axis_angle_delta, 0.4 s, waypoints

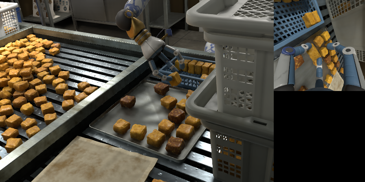R 551 -36 99, -3 74 -68, 82 41 41, 49, tips 0 -33 147, 28 16 146, -28 17 147. Base. Camera 1372 419 590, -68 -52 -51, -56 82 -10

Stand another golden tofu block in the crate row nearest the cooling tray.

position: -7.5 1.3 2.4; rotation: 0.65 -0.75 -0.13 14.1; gripper: 4.7; thumb: 0.0 0.1 -0.1; index: 0.0 0.0 0.0; middle: 0.1 -0.1 0.0
base: 0.0 0.0 0.0
